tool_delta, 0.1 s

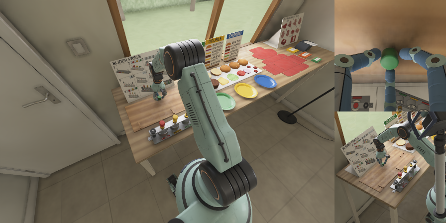R -63 637 589, 1 100 -1, -100 1 4, 35, tips 0 -25 147, 22 13 146, -22 13 146. Base. Head -30 55. Camera 670, 0 82 58, 100 0 0

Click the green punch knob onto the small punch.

R500500500500500500492t500506500i496498500m504498500 B500500500
